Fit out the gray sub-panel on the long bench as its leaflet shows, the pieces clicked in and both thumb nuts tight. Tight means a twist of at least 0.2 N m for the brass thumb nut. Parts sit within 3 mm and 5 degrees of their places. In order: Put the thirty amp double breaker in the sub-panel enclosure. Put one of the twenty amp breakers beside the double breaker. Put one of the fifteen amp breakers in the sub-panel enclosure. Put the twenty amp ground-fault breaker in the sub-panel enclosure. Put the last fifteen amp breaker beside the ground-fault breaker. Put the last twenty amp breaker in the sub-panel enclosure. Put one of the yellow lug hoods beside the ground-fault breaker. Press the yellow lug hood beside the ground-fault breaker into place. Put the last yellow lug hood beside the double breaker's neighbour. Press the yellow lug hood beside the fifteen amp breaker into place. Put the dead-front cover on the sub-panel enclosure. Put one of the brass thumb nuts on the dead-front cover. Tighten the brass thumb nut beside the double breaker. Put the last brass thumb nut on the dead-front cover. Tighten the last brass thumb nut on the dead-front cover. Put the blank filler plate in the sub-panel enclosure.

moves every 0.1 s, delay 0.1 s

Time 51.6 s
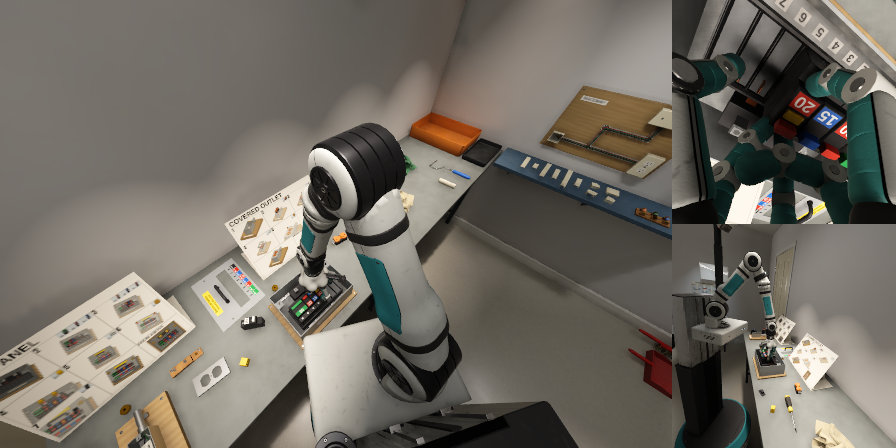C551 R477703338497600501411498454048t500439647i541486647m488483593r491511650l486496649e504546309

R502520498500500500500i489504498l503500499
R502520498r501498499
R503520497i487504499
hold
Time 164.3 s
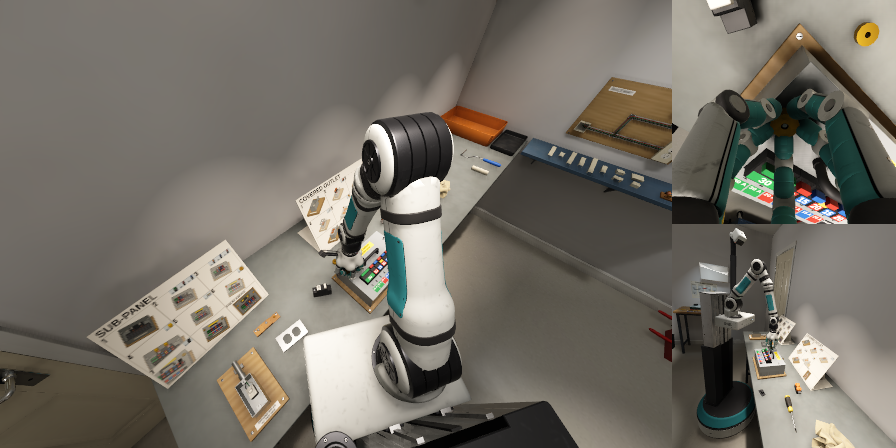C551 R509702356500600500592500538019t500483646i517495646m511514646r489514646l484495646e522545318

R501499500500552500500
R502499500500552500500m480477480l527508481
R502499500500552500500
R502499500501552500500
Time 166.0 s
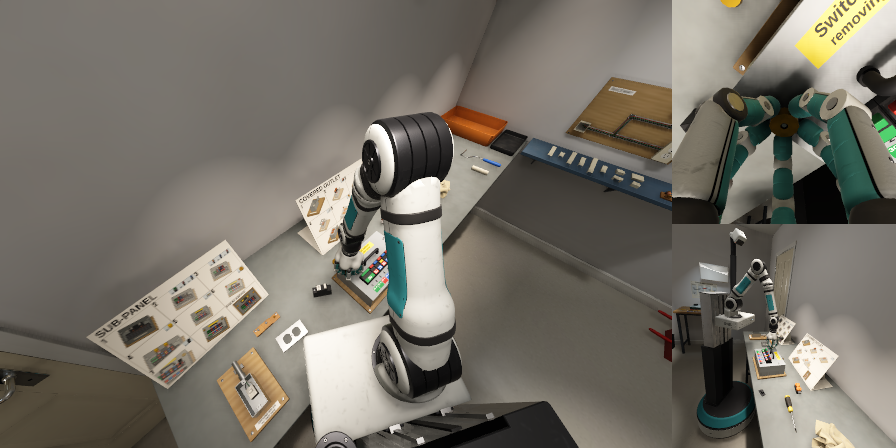C551 R509702356500600500557500418024t500481647i519495646m512516647r487516646l481494647e522545318

R501499500500473500500t500492500i507497500m505506500r497506500l493498499
R501499499500455500500t500490500i510496500m506507500r494510500l489497499
R501499499500447500500i507497501m504506501r496507501l492497500
R501499499500446500500t500497500r498503500
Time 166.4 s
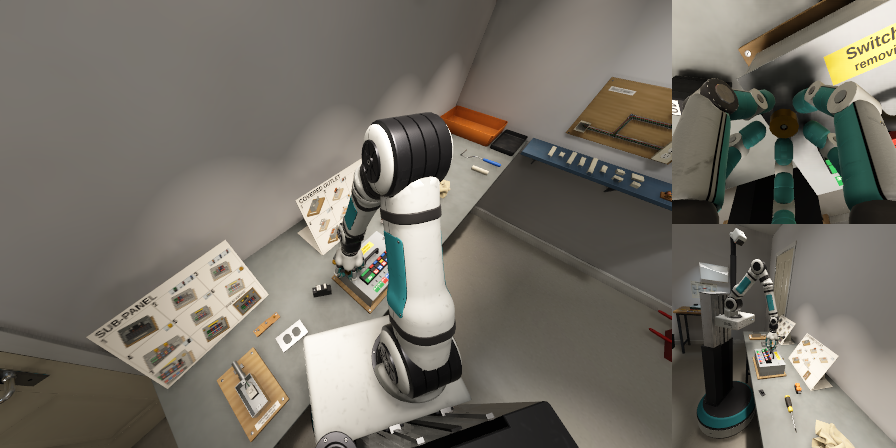C551 R509702356500600500592500461042t500471646i527491646m517523646r483524646l473491646e521545318

R501499499500446500500m500501500
R501499499500446500500r500499500
R501499499500446500500
R502499499500445500500
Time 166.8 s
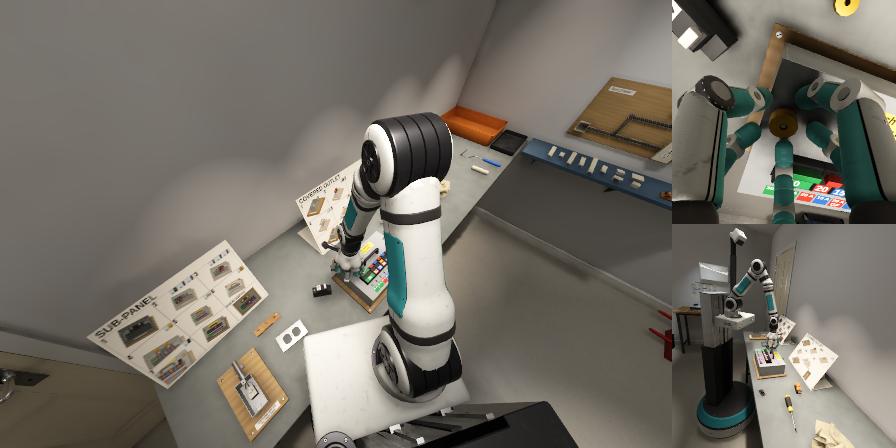C551 R509702356500600500592500539043t500470646i528491647m517523646r482524646l472491646e521545318

R502499499500445500500
R501499499500446500500
R501500500500446500500
R501500500500446500500
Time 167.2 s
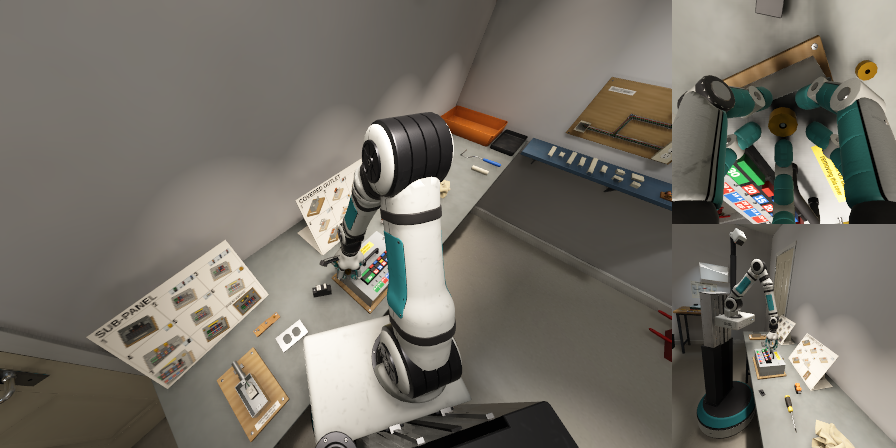C551 R509702356500600501535499594043t500470646i528491647m517523646r482524646l472491646e521545318

R501499499500446500500
R501499499500446500500
R501499499500445500500
R501499499500445500500
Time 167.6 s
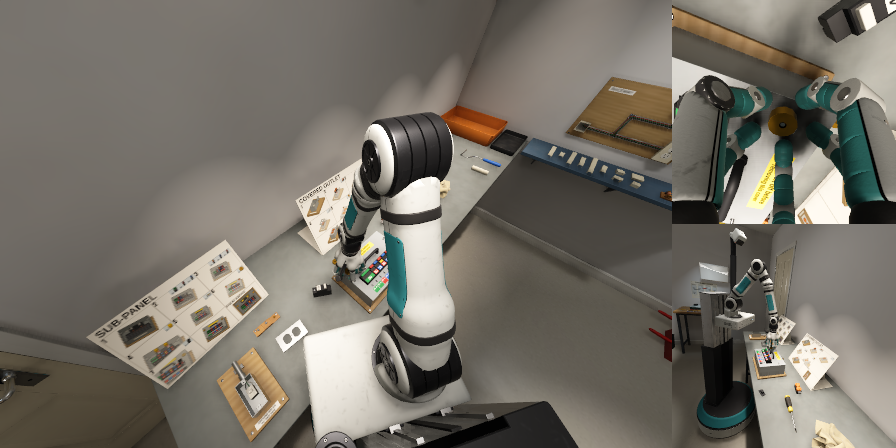C551 R509702356500600500457500590043t500470646i528491647m517523646r482524646l472491646e522545318

R501499499500446499500
R501499499500446499500
R501499499500446500500
R502499499500446500500
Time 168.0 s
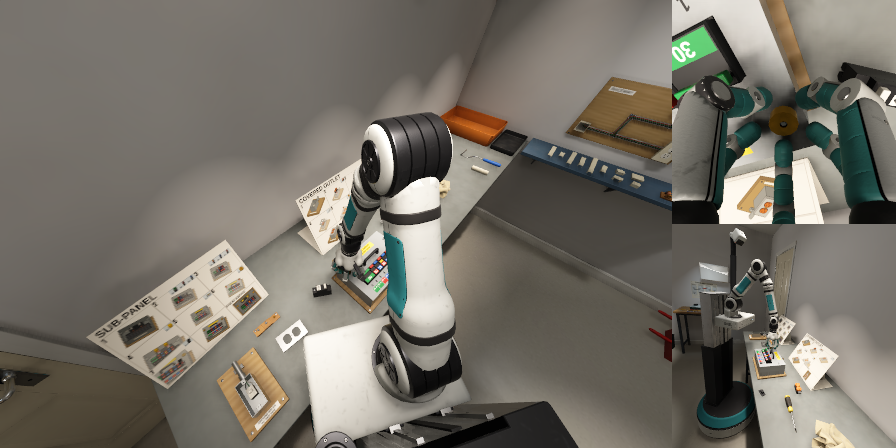C551 R509702356500600500405500532043t500470646i528491647m517523646r482524646l472491646e521545318

R502499499500446500500
R501500499500445500500
R501500499500445500500
R501499499500446500500
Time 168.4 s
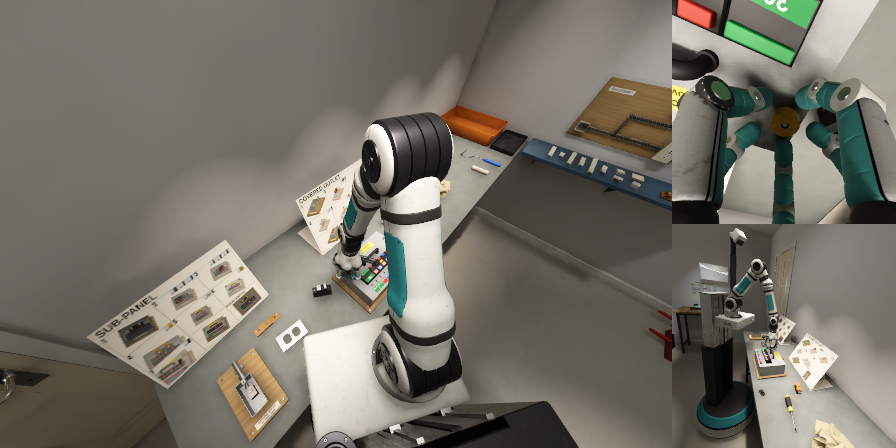C551 R509702356500600500412500453043t500470646i528491647m517523646r482524646l472491646e521545318

R501499499500446500500
R501499499500446500500
R501499499500446500500
R501499500500446500500
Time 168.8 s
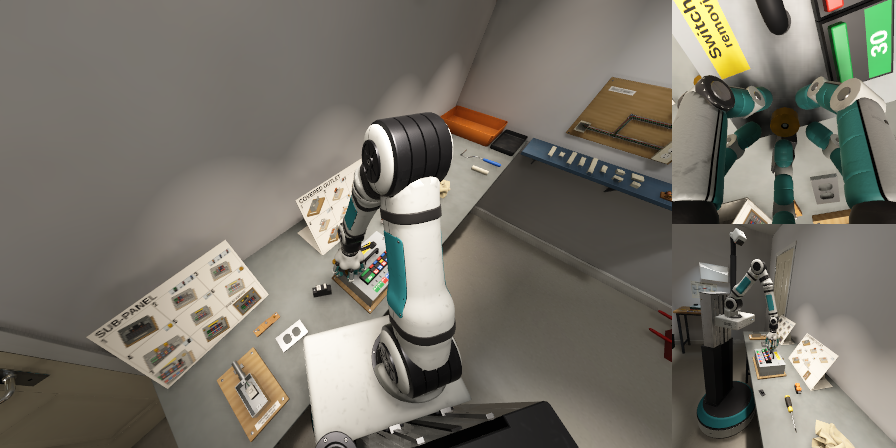C551 R509702356500600500472500404043t500470646i528491647m517523646r482524646l472491646e521545318

R501499499500458500500
R501499499500479500500
hold
hold
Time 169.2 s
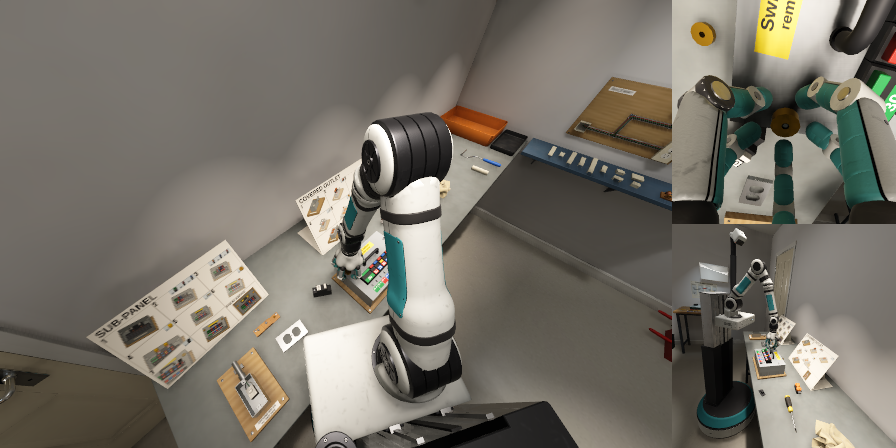C551 R509702356500600500510500401043t500470646i528491647m517523646r482524646l472491646e521545318

R501500499501502500500t500501500i498501500m499499500r501499500l501500500
R501500499501503500500t500505500i495502500m497496500r503496500l504502500
R502499499500504500500t500508500i492503500m495493500r505494500l507503500
R502499500500507500500t500510500i490503500m494492500r506492500l510503500
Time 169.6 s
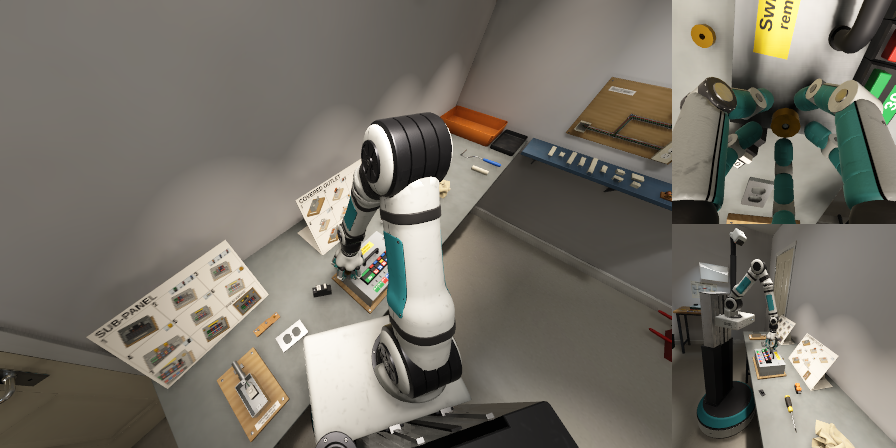C551 R509702356500600501506501400034t500475646i524492647m515520647r485521647l475492646e521545318

R501499500500524500500t500511500i489503500m493491500r507491500l511503500
R501499499500542501500t500505500i494502500m497496500r503496500l510503500
R501499499500551501500t500499500i499501499m500500499r500500499l505502500
R501500499500552500500t500506496i490504494m492491494r506491494l507503495
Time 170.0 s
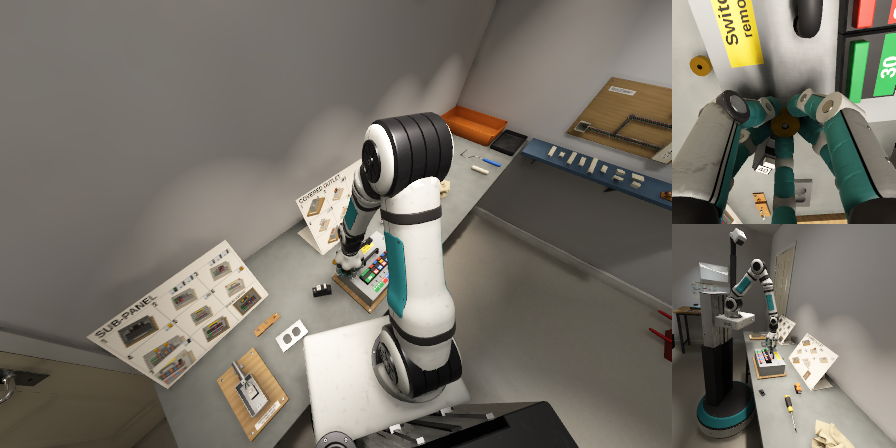C551 R509702356500600500456500410024t500481647i518494648m513516648r488517648l483494648e522545318

R500500499500552500500t500515492i479507487m485482487r512482488l518506488
R500500499500552500500t500521488i471510480m480475480r517475481l527508480
R501499500501553500500t500521487i470511479m480476479r517476481l527508480
R500499500501553500500t500521487
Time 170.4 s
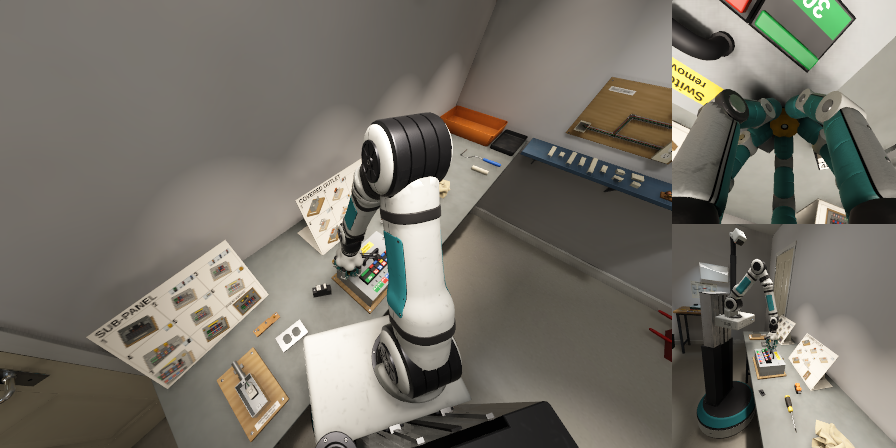C551 R509702356501600500406501467019t500483646i516493647m513513646r489514646l483495646e521546318

R500499500500552501500i472511479m479478480l528506480
R500499500500552501500i472512479
R500499500500553500500
R500499500501553500500
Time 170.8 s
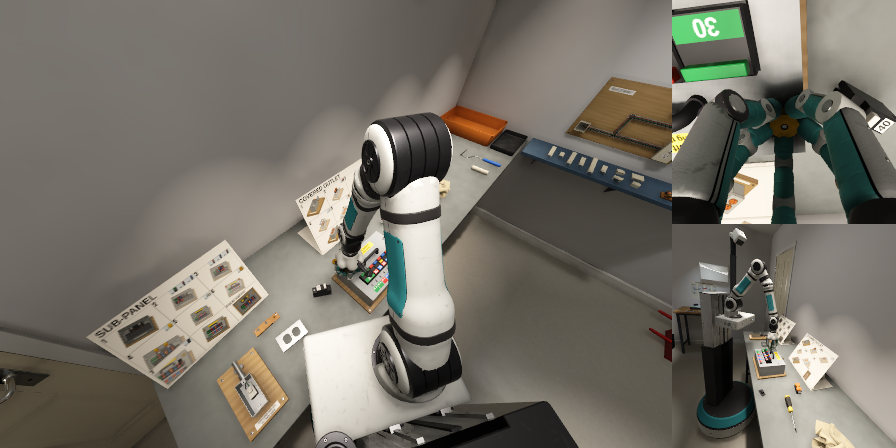C551 R509702356501600500414501551019t500483646i516494647m512513646r489514646l483495646e521546318

R500499500501552500500
R500499501501552501500
R500499501500553501500
R501499501500553501500
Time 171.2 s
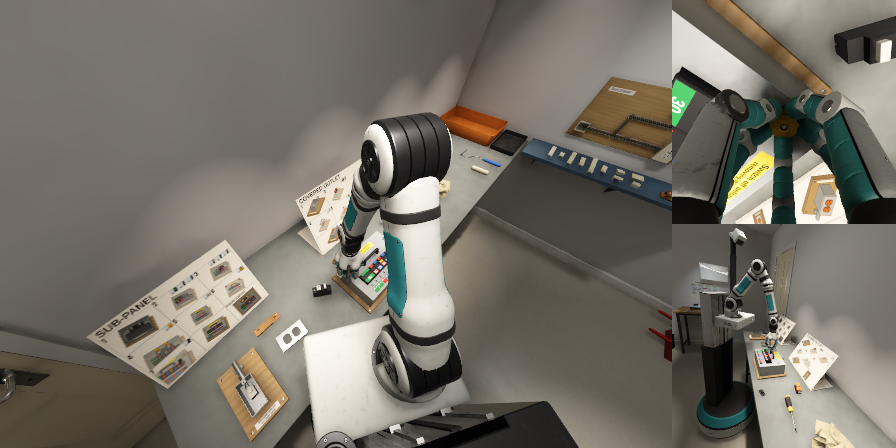C551 R509702356500600500465500594019t500483646i516494646m512513646r489514646l483495646e521546318

R501499501501552500500m479479481r518478482l529506480
R501499501501552500500
R501499501500553500500
R501499501500553501500
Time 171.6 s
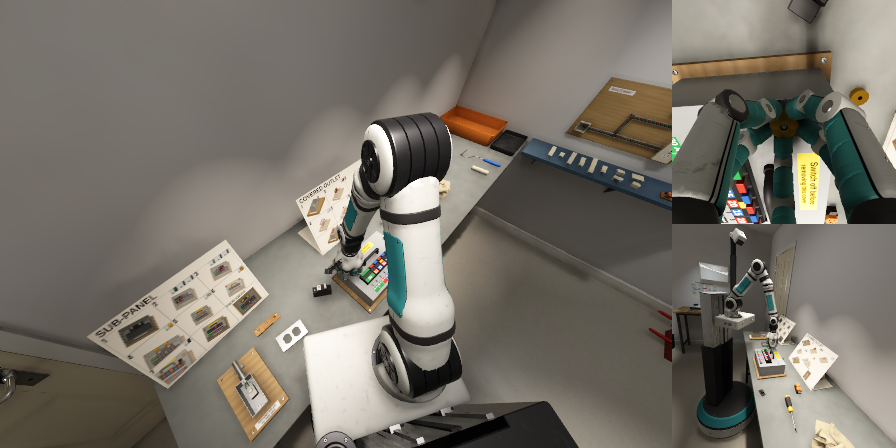C551 R509702356501600500541500591019t500483646i516494646m511514646r489514646l483494646e521546318

R501499501501552501500
R501499501501552500500
R501499500500553500500
R501499500500553500500i473511480r519478481l529506479
